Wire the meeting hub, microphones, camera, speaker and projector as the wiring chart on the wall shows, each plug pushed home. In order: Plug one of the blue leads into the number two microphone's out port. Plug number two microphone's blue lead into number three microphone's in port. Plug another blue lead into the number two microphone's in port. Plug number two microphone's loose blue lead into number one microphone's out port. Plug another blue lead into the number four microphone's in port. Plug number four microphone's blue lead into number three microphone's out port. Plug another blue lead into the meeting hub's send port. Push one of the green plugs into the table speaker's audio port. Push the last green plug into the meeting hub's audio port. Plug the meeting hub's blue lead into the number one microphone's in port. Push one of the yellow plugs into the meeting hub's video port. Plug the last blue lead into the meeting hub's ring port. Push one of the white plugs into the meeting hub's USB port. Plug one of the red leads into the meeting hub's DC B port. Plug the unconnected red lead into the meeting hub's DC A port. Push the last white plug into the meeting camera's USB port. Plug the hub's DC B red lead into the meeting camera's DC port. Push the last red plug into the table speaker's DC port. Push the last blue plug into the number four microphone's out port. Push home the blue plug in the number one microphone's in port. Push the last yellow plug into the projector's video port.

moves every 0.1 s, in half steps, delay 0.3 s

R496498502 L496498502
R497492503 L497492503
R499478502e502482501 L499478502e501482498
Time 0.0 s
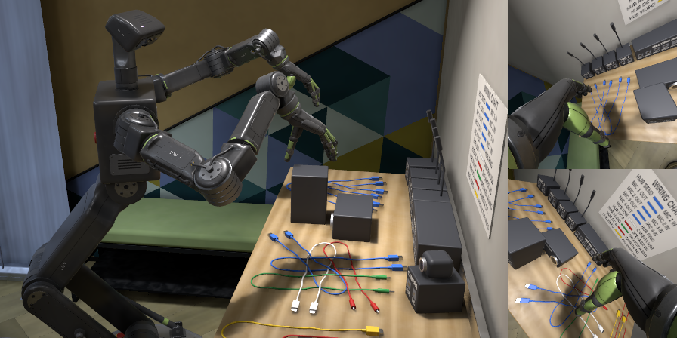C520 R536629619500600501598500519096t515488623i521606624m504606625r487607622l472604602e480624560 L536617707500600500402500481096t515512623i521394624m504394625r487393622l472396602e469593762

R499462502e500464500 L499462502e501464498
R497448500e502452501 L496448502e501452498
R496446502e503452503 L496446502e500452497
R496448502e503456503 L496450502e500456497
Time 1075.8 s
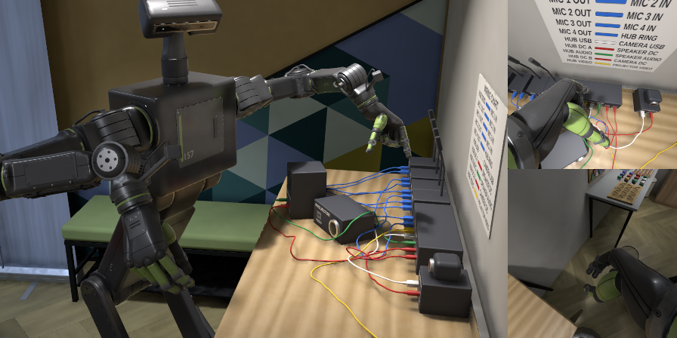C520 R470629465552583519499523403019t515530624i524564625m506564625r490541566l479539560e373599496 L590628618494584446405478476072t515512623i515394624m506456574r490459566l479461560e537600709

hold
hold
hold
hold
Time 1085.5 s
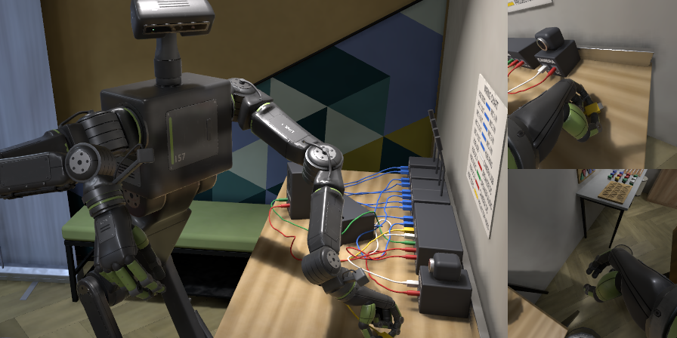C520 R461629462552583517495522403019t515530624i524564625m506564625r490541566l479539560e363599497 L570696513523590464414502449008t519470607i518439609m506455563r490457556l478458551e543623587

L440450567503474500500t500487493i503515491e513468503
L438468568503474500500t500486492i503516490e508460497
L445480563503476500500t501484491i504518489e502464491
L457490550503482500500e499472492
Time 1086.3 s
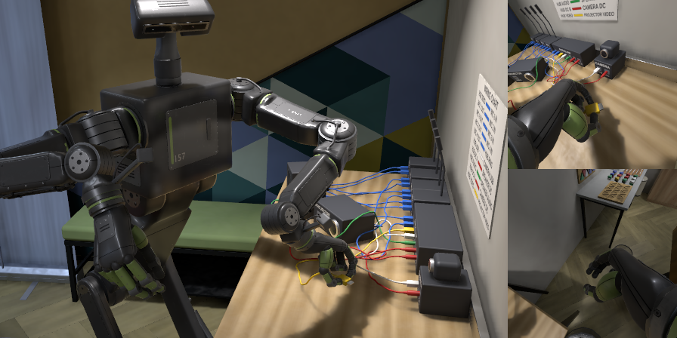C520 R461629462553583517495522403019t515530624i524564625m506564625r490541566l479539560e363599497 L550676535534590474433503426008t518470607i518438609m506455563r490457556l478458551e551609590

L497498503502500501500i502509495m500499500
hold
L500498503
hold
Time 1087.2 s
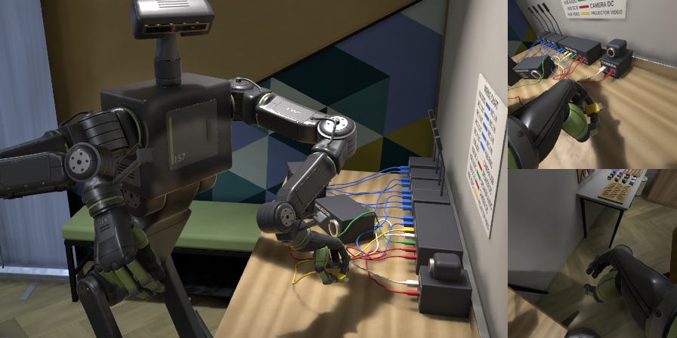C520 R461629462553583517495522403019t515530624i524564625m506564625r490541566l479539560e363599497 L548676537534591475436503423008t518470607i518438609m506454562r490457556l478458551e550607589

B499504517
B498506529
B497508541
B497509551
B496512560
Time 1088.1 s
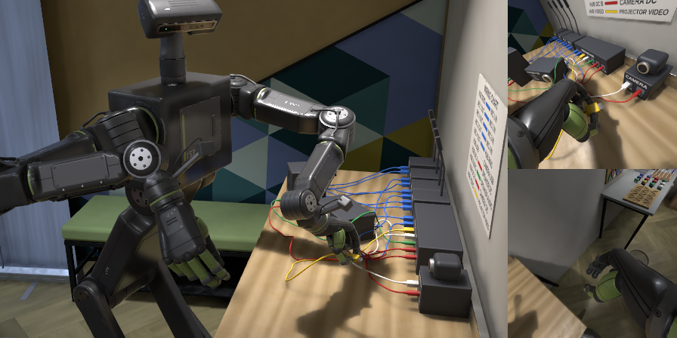C520 R489629473548583526514522404019t515530624i524564625m506564625r490541566l479539560e384599489 L561676564538591482452503413008t518470607i518438609m506454562r490457556l478458551e553607611

B494515579
B495515577
B495514575
B495513570
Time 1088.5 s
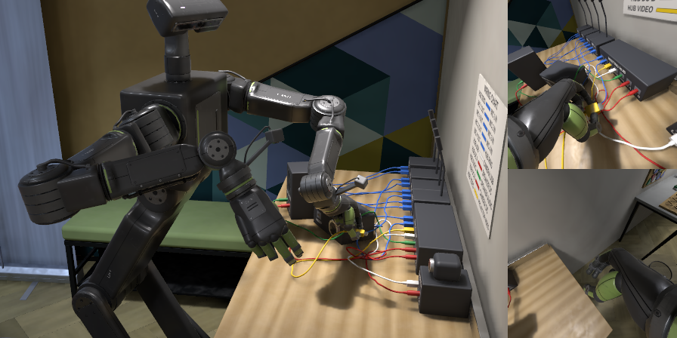C520 R520629493541583537536522409019t515530624i524564625m506564625r490541566l479539560e413599485 L569676597541591492473503404008t518470607i518438609m506454562r490457556l478458551e550607642

B496512563
B497510555
B497508545
B497506533
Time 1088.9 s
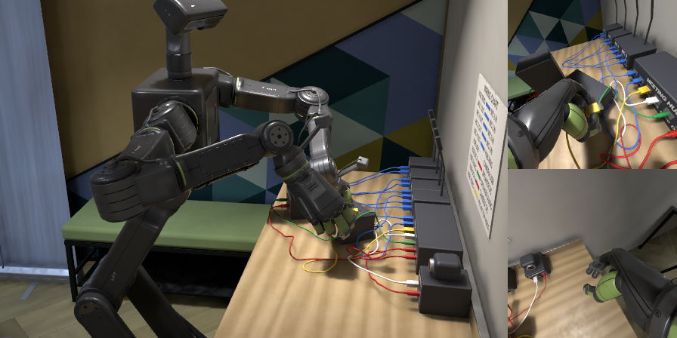C520 R545629517532584545554522419019t515530624i524564625m506564625r490541566l479539560e442599487 L569676630542591501494503400008t518470607i518438609m506454562r490457556l478458551e541607670

B498505523
B500502511
hold
hold
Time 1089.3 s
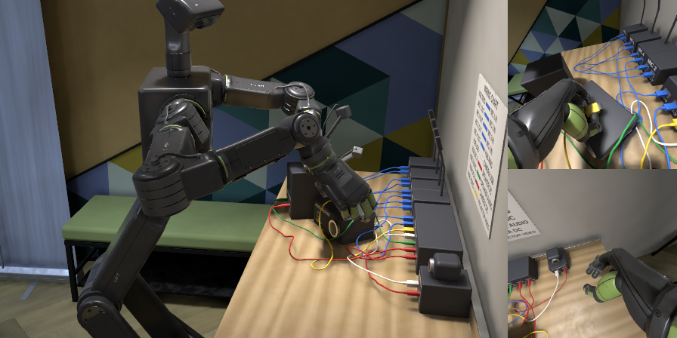C520 R556629534526584548564522427019t515530624i524564625m506564625r490541566l479539560e460599491 L566676649542591506507503400008t518470607i518438609m506454562r490457556l478458551e532607686

hold
hold
hold
hold
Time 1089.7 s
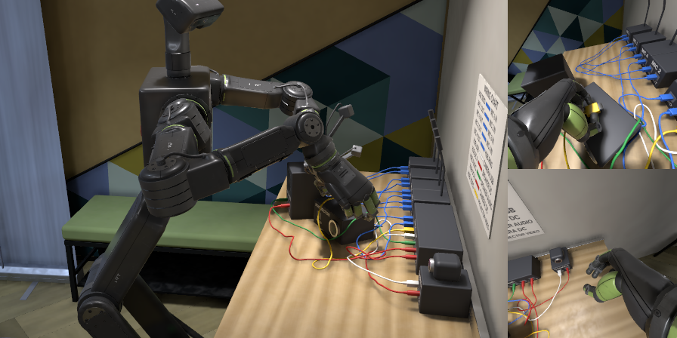C520 R557629535526583549565523427019t515530624i524564625m506564625r490541566l479539560e462599492 L566676650541591506508503400008t518470607i518438609m506454562r490457556l478458551e531607688

hold
hold
hold
hold
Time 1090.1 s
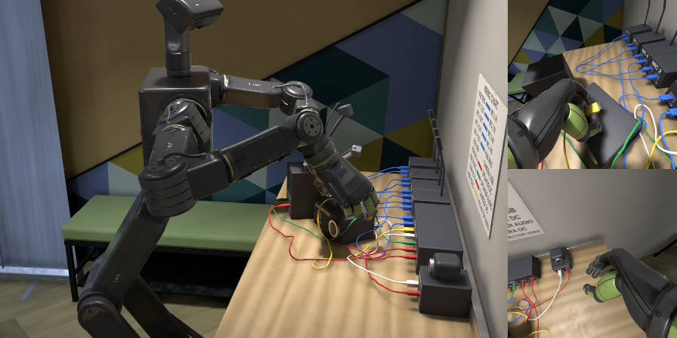C520 R557628535526583549565522427019t515530624i524564625m506564625r490541566l479539560e462599492 L566676650542591506508503400008t518470607i518438609m506454562r490457556l478458551e531607689

hold
L483500501500498500500e502492491
L466504500500494500500e503484487
L443508501500488500500e504482480
L426514502500482500500e504482477
L414520505502476501500i502511495m500501500e503494476
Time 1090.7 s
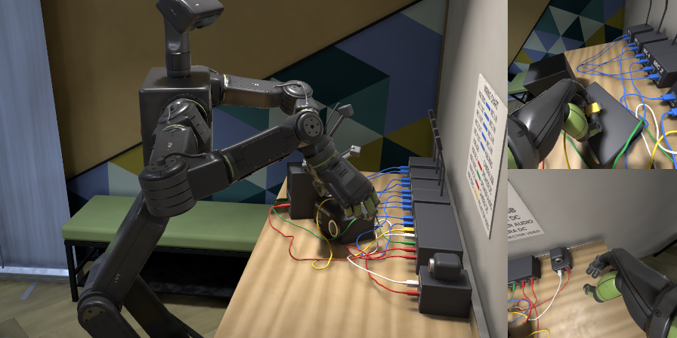C520 R557629535526583549565522427019t515530624i524564625m506564625r490541566l479539560e462599492 L564676650541591507509503400008t518470607i518438609m506454562r490457556l478458551e531607688

L407522507503472500500t500491495i502512493e501502472
L406526508503470500500t500489494i502514492e498518477
L410528509502470501500t500487493i503515491e496534486
L438540510500478503500t500486492i503517490e495538493
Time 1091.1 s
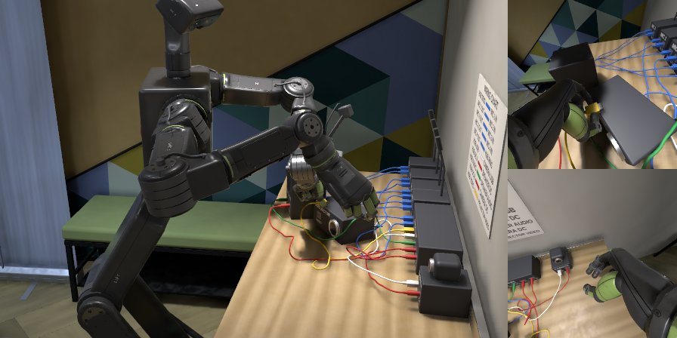C520 R557629535526583549565522427019t515530624i524564625m506564625r490541566l479539560e462599492 L548680651540591513523504403008t518470607i518438609m506455563r490457556l478458551e532604684

L472548508500488500500t501484491i503518489e494538492
L492544506t501486492i498516490
L499532504t501491495i497512493
L503516503t501494496i502509495
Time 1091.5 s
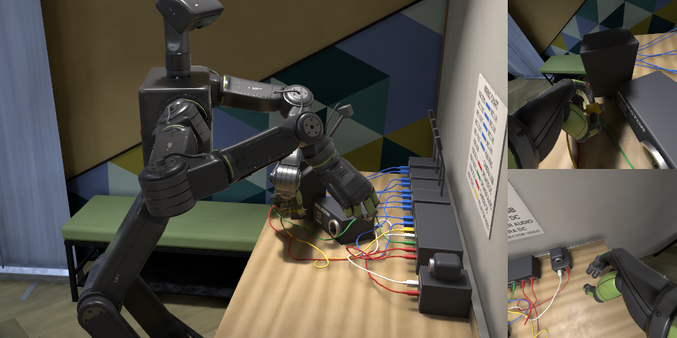C520 R557629535526583549565522427019t515530624i524564625m506564625r490541566l479539560e463599492 L532689653537590522541505409007t517469607i523439609m506455562r490457556l478458551e531611681

L500504503i502510495
hold
hold
hold
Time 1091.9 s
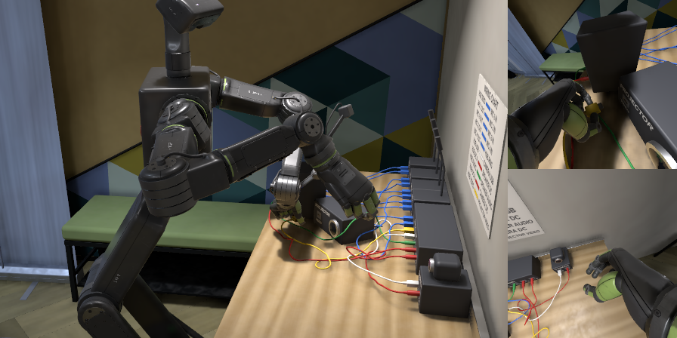C520 R557629535526583549565522427019t515530624i524564625m506564625r490541566l479539560e463599492 L533694653537590522542505409008t518470607i518438609m506455562r490457556l478458551e530614680

R501500517499494502500t500488500i500511500m500512500
R507506538499486504500t500476500i500523500m500524500
R512512563498478506500t500477500i500523500m500523500
R516516583498470509500
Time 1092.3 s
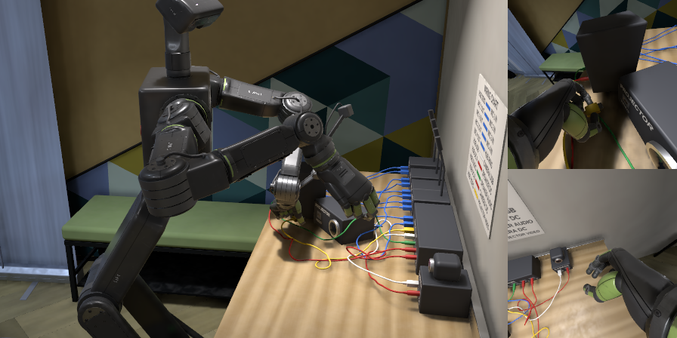C520 R557629535526584549565522428020t515530624i524565625m506564625r490541566l479539560e463599492 L532694653537590522541505409008t518470607i518438609m506455562r490457556l478458551e530614680

R518520598496466510500
R519522604496466510500
R517524605496466510500
R515526605498466509500e589466538
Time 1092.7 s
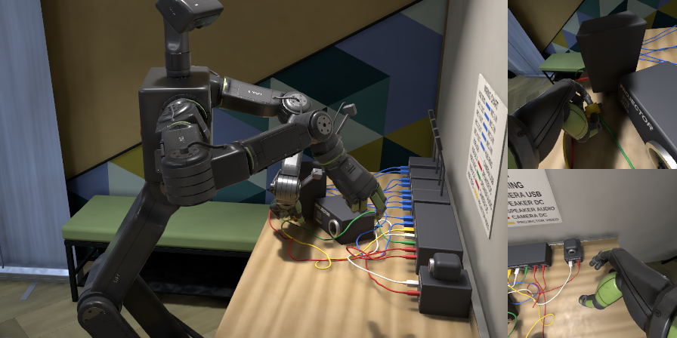C520 R560632549512585551576525440068t515506624i524589625m506589626r490541566l479539560e472594492 L533694653537590522541505409008t518470607i518438609m506455562r490457556l478458551e530614680

R515526605496468507500
R513526604495470509500
R513528607495470509500
R512528605496472507500
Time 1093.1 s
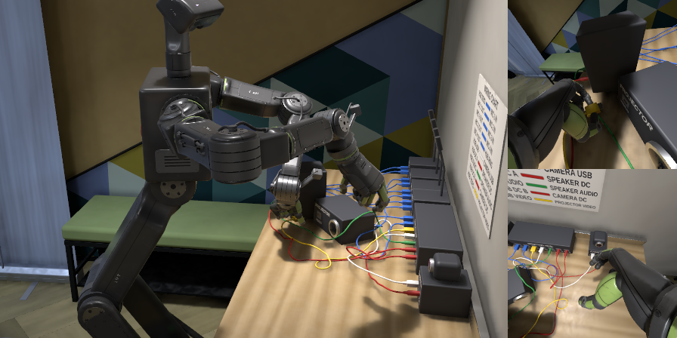C520 R563638572492587549587530460070t515505624i524589625m506589625r490541566l479539560e492587499 L533694654537590522541505409008t518470607i518438609m506455562r490457556l478458551e530614680

R512528605496472507500e582488576
R510528604495474506500
R509530606495474506500
R509530606493474508500
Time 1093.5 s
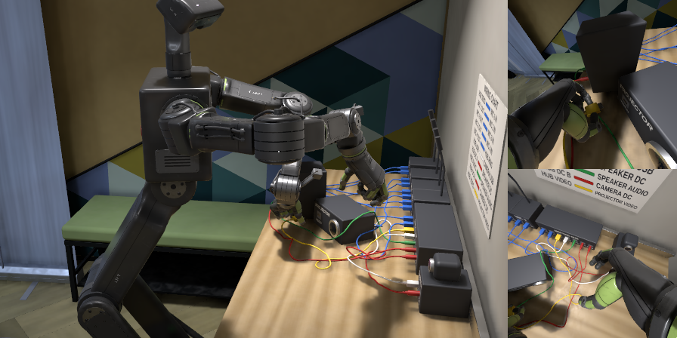C520 R566645594476587542591535479070t515505624i524589625m506589625r490541566l479539560e512583512 L533694654537590522541505409008t518470607i518438609m506455562r490457556l478458551e530614680

R511528607493476508500
R513528604495478506500
R513528604496478505500
R515524605495478503500
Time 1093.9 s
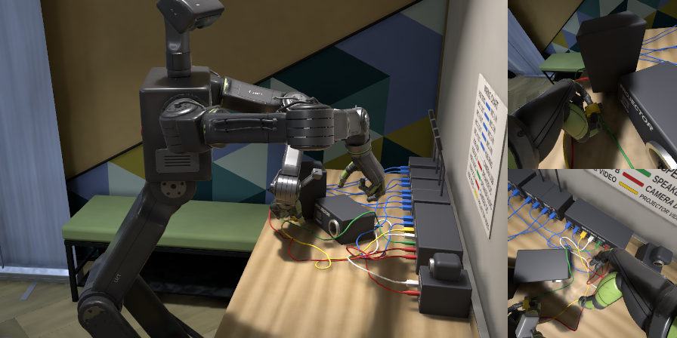C520 R568652616463587532591540495070t515505624i524589625m506589625r490541566l479539560e528583531 L533694654537590522541505409008t518470607i518438609m506455562r490457556l478458551e530614680

R517522605495480503500
R520522605496482505500
R522522606497484503500
R522522603496484502500
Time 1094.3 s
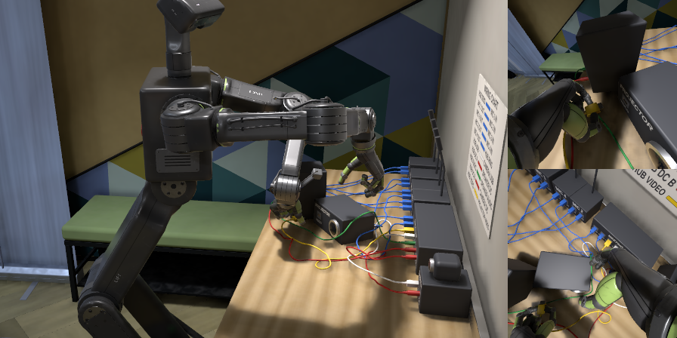C520 R571658638455586522589545509070t515505624i524589625m506589625r490541566l479539560e537588554 L533694654537590522541505409008t518470607i518438609m506455562r490457556l478458551e530614680

R514528591497488500500e482560619
R500538577499490502500e473566604
R491542547e478544568
R489530519e489524528
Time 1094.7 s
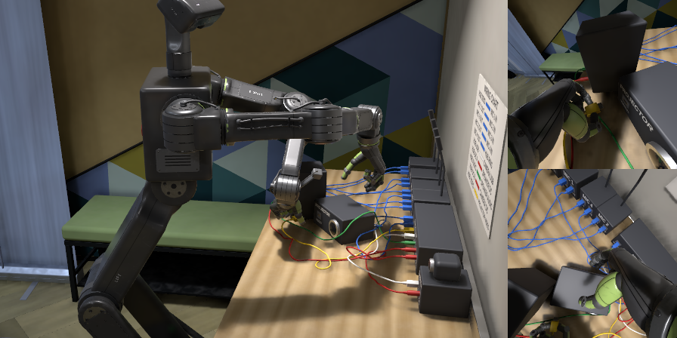C520 R576663660449585513586548519070t515505624i524589625m506589625r490541566l479539560e539596581 L533694654537590522541505409008t518470607i518438609m506455562r490457556l478458551e530614680

R492514503e498510509
hold
hold
hold
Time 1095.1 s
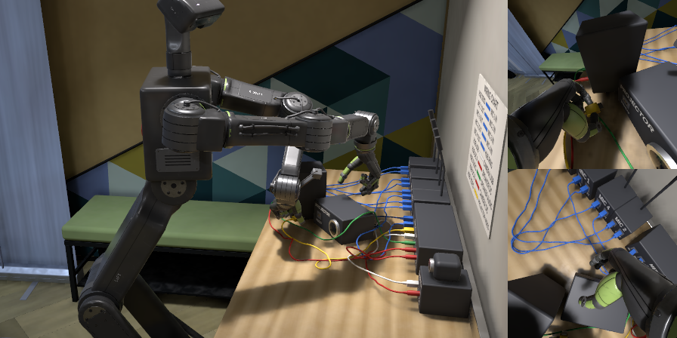C520 R575671670448585511584549522070t515505624i524589625m506589625r490541566l479539560e535606596 L532694654537590522541505409008t518470607i518438609m506455562r490457556l478458551e530614680

hold
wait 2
R497496495
hold
hold
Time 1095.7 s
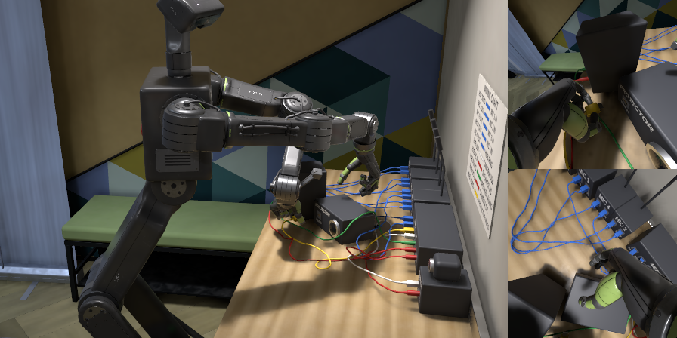C520 R575671670448585512585549521070t515505624i524589625m506589625r490541566l479539560e535606596 L533694654537590522541505409008t518470607i518438609m506455562r490457556l478458551e530614680

hold
R486510501500498500500
R476524503e498528499
R472530505e497532497
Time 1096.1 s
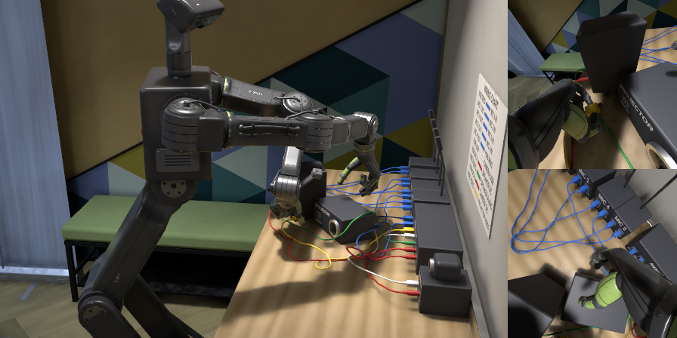C520 R575671669448585512585549521070t515505624i524589625m506589625r490541566l479539560e535606595 L533694654537590522541505409008t518470607i518438609m506455562r490457556l478458551e530614680

R473528503
R477520502500500500500
R481512497
R489504498
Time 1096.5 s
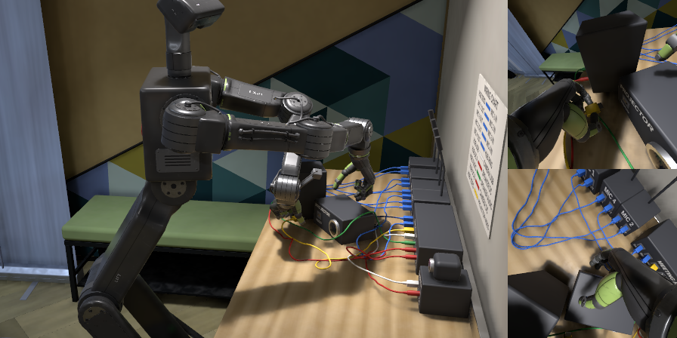C520 R570676670448585511584549522070t515505624i524589625m506589625r490541566l479539560e535610594 L533694654537590522541505409008t518470607i518438609m506455562r490457556l478458551e530614680

hold
hold
hold
hold
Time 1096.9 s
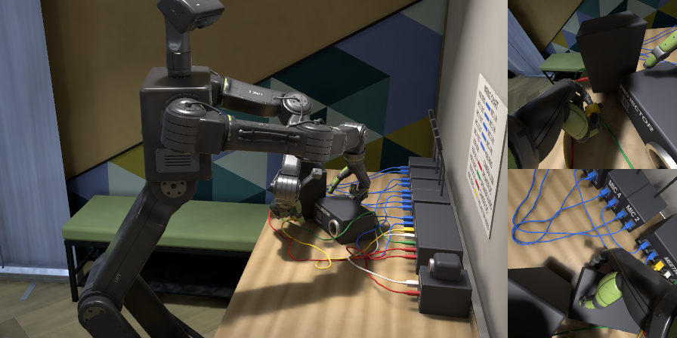C520 R568679670448585511584549522070t515505624i524589625m506589625r490541566l479539560e535611592 L533694654537590522541505409008t518470607i518438609m506455562r490457556l478458551e530614680

hold
L511498499
L526496501t499494496
L534496503499500502500
L532496506499502502500
L526498507
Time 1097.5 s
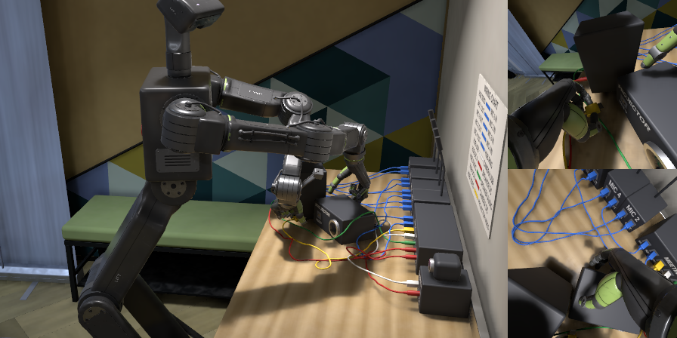C520 R568679670448585511584549522070t515505624i524589625m506589625r490541566l479539560e535611592 L534694654537590522541505409008t518470607i518438609m506455562r490457556l478458551e530614680

L519498506
L510498504
hold
hold
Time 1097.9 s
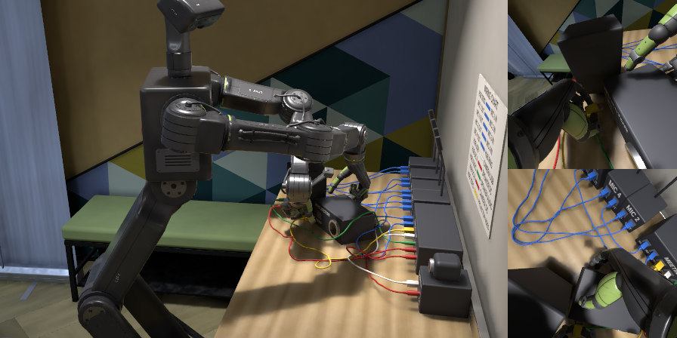C520 R568679670448585511584549522070t515505624i524589625m506589625r490541566l479539560e535611592 L541694655536591521541505409008t518470607i518438609m506455562r490457556l478458551e531612681

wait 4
L497498497
hold
L497498497
hold
hold
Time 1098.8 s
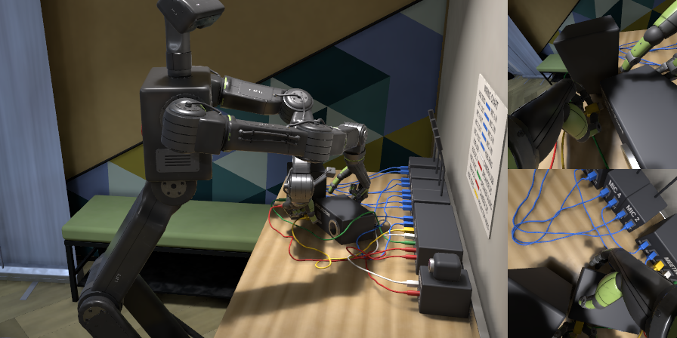C520 R568679670448585511584549522070t515505624i524589625m506589625r490541566l479539560e535611592 L542694655536591521541505409008t518470607i518438609m506455562r490457556l478458551e531612681

L502498501500502500500
L506498502
L507498504500502500500
L507498504
L505498504500502500500
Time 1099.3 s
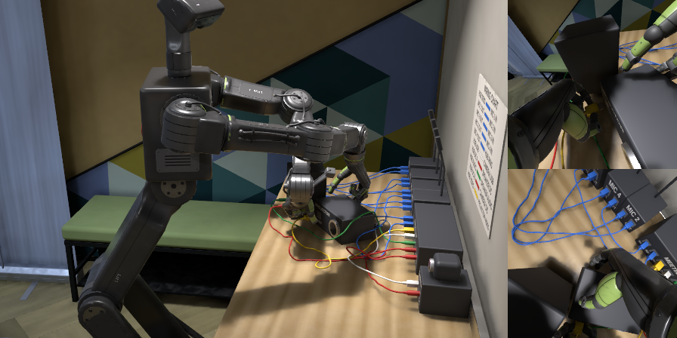C520 R568679670448585511584549522070t515505624i524589625m506589625r490541566l479539560e535611592 L542694655536591521540505408008t518470607i518438609m506455562r490457556l478458551e531612681

L503498503
L504498501
L504496501
hold
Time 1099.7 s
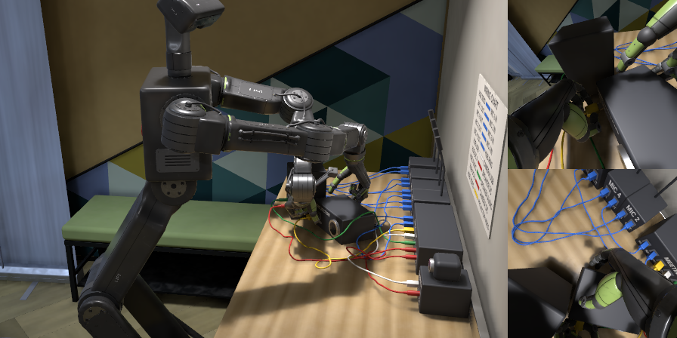C520 R568679670448585511584549522070t515505624i524589625m506589625r490541566l479539560e535611592 L544694656536591520539505408008t518470607i518438609m506455562r490457556l478458551e531611682

L500498500t499493496i502511494
Lt499494496i502510494
Lt499493496i502511494
Lt500491495i503513493
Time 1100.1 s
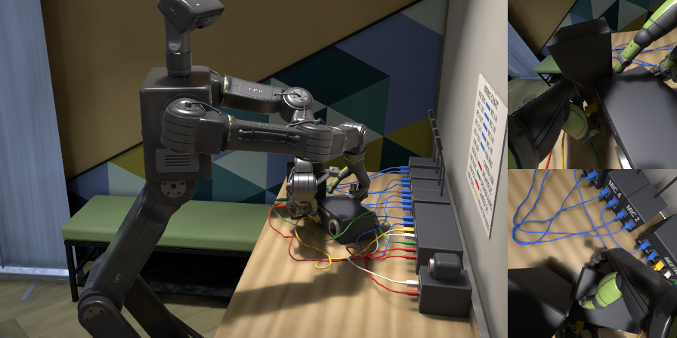C520 R568679670448585511584549522070t515505624i524589625m506589625r490541566l479539560e535611592 L545693656537591520539505408008t518470607i518438609m506455562r490457556l478458551e531611682

Lt500494497i502510495
Lt500493496i502511494
Lt500492495i501513493
Lt500494497i501510495
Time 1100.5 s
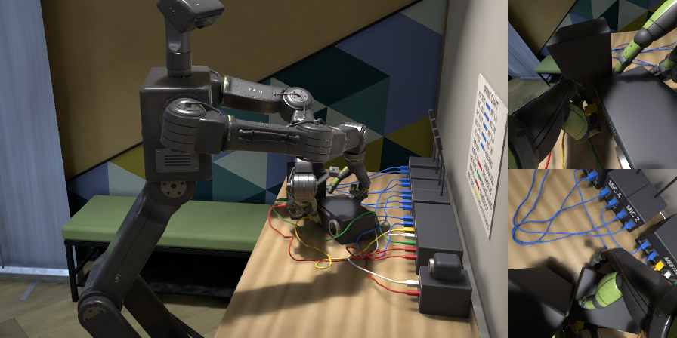C520 R568679670448585511584549522070t515505624i524589625m506589625r490541566l479539560e535611592 L545694657537591520539505408008t517469607i518438609m506455562r490457556l478458551e531611682

Li502510495
hold
Lt500493496i502511494
Lt500494496
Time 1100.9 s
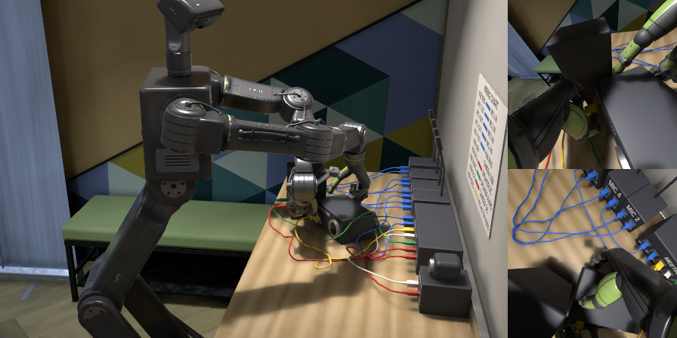C520 R568679670448585511584549522070t515505624i524589625m506589625r490541566l479539560e535611592 L545694656537591520539505408008t517470607i518438609m506455562r490457556l478458551e531611682

Lt501489494i503515492m500500501l500500501
L500498500t501486493i503517490
L503498500
L504498501t501484491i502519488
Lt503482490i499521485m500500499
Lt505479488i500524483
R497498497 Lt506476485i503527479
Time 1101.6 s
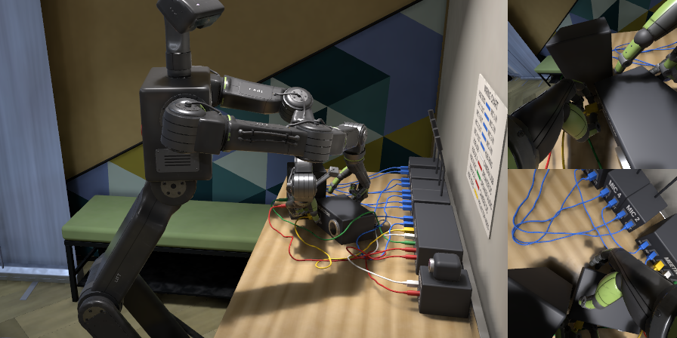C520 R568679670448585511584549522070t515505624i524589625m506589625r490541566l479539560e535611592 L545694657536591520539505408007t516469606i523438609m506455563r490457556l478458551e531611682

Lt506472481i506529476
Lt505470478i507530474l500500499
Li507530475
hold
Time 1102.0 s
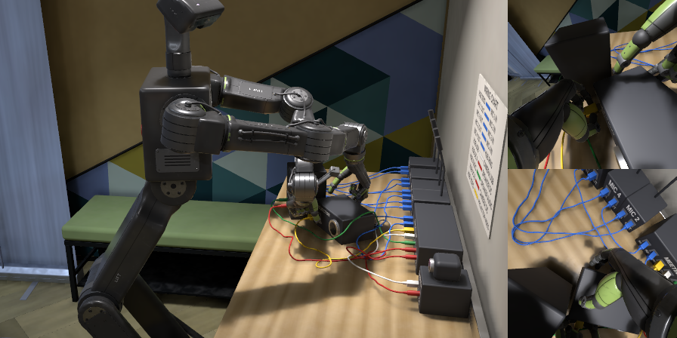C520 R568679670448585511584549522070t515505624i524589625m506589625r490541566l479539560e535611592 L545694657537591520539505408008t517469607i518438609m506455562r490457556l478458551e531611682

Lt505471479
hold
R500498500
hold
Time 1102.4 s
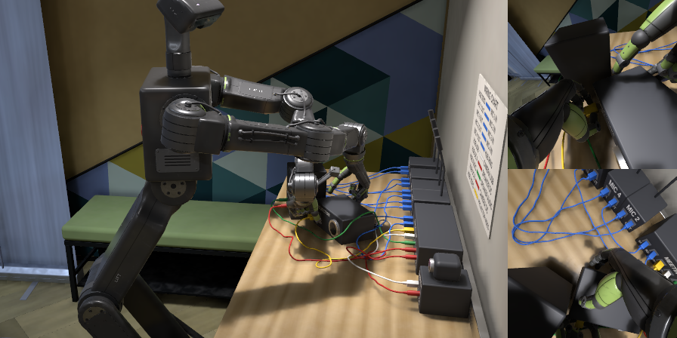C520 R567679670448585511584549522070t515505624i524589625m506589625r490541566l479539560e535611592 L545694657537591520539505408007t517468607i518437609m506455562r490457556l478458550e531611682

hold
hold
hold
R496498499 L500498503499500502500
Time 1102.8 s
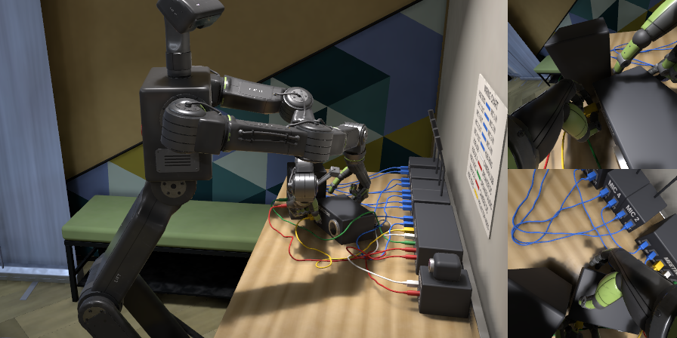C520 R568679670448585511584549522070t515505624i524589625m506589625r490541566l479539560e535611592 L545694656537591520539505408007t518468607i518437609m506455562r490457556l478458550e531611682

L500496503498502506500
R496496499 L502494504498502509500
R496496499 L502494504498502509500
R496498499 L502496504498500506500
L502498504499500502500
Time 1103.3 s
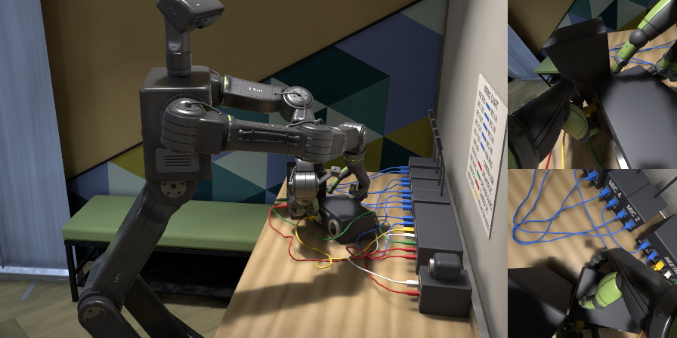C520 R567679670448585511584549522070t515505624i524589625m506589625r490541566l479539560e535611592 L545693657534592519537505407007t519468607i518437609m506455562r490457556l478458550e531611683

hold
hold
hold
hold
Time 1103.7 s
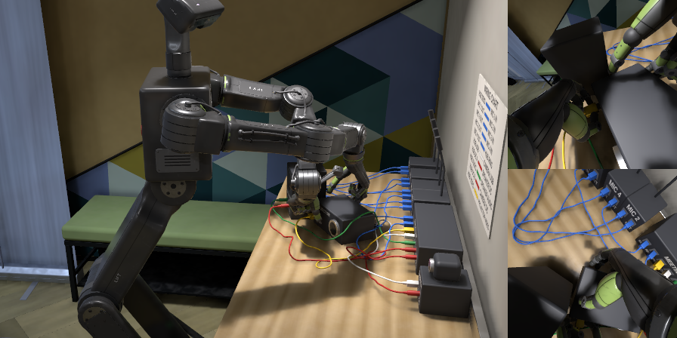C520 R567678670448585511584549522070t515505624i524589625m506589625r490541566l479539560e535611592 L545693657531593517537505407007t519468607i518437609m506455562r490457556l478458550e531610684

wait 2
L502498501t503471478i508531474
L503498503t503470477i508531473
R496498499
L505498504i508532473
R497498497
hold
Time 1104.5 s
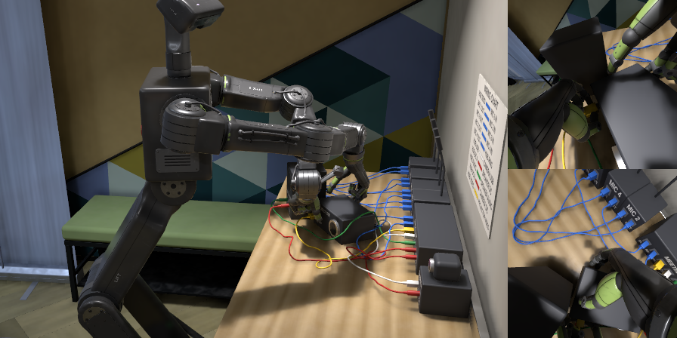C520 R567679670448585511584549522070t515505624i524589625m506589625r490541566l479539560e535611592 L546693657531593517537505407007t519468607i518437609m506455562r490457556l478458550e531610684

hold
hold
Rm500499500
hold
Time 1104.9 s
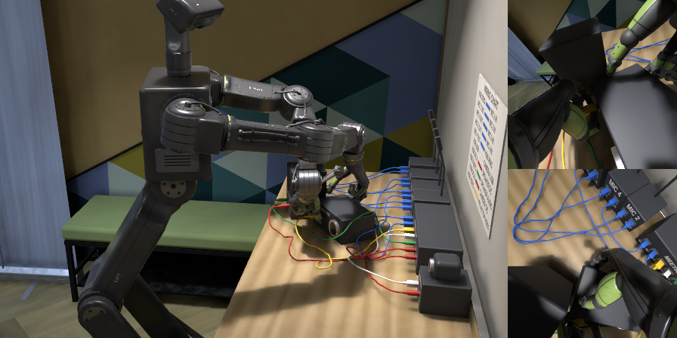C520 R567679670448585511584549522070t515505624i524589625m506590625r490541566l479539560e536611591 L546693657531593517537505407007t518467606i518436609m506455562r490457556l478458550e531610684

hold
L503496503
R496498499 L505496504
Rm500499499
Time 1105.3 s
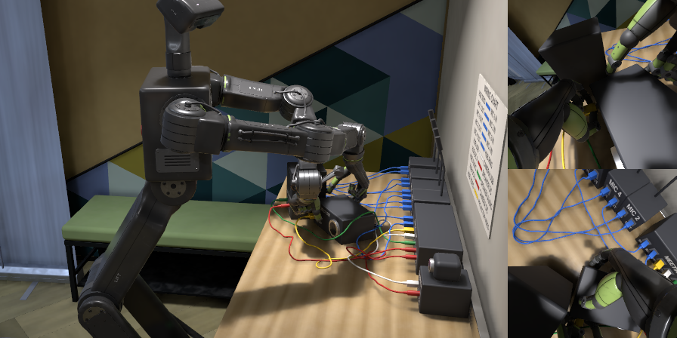C520 R567679670448585511584549522070t515505624i524589625m506590625r490541566l479539560e536611591 L546693657531593517537505407007t517467606i518436609m506455562r490457556l478458550e531610684

Rm500498499 L506498502t505472479i508534472
hold
hold
R496498499 L506498502503496497500
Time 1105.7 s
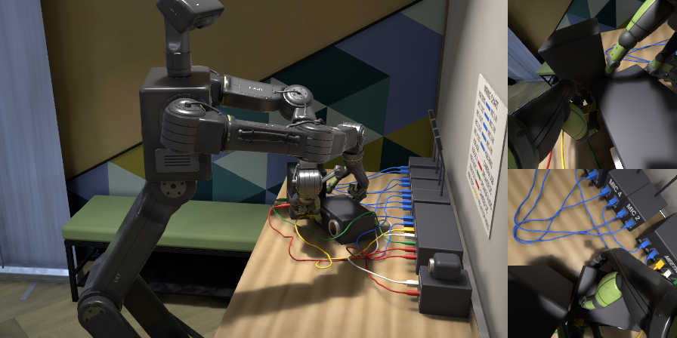C520 R566678670448585511584549522070t515505624i524589625m506590625r490541566l479539560e536611591 L546693657531593517537505407006t516467606i518435609m506455562r490457556l478458550e531610684

Rm500497500 L507498501502494494500
R497498497 L507498501504492493500
R497498497m499496501 L507498501504492493500t507473480
L507498501
R496498499
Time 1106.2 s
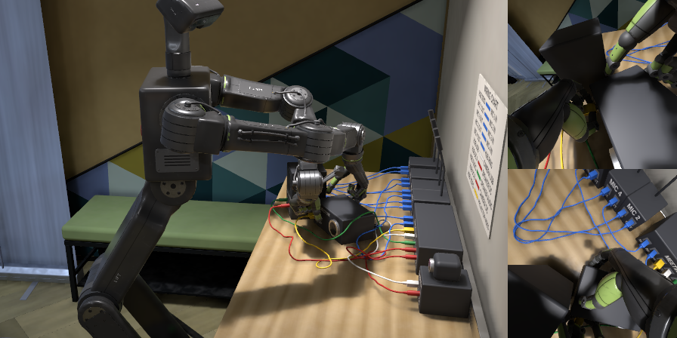C520 R566679670448585511584549522070t515505624i524589625m507591625r490541566l479539560e536611591 L547693657532593519539505408006t515466606i518435609m506455562r490457556l478458550e531610684

Rm499495500
hold
Rm500494500
hold
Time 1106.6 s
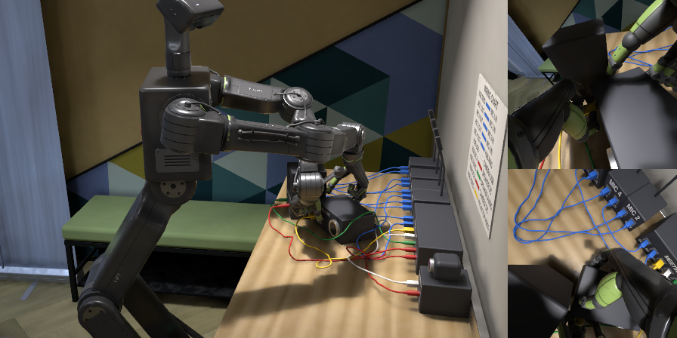C520 R566678670448585511584549522071t515505624i524589625m506591625r490541566l479539560e536611591 L547693657534592521542505409006t516466606i518435609m506455562r490457556l478458550e531611682

Rm500494500
Rm499494500 L506496502500496497500
R494500498m499493500 L507498504501494496500
L510498504502494494500
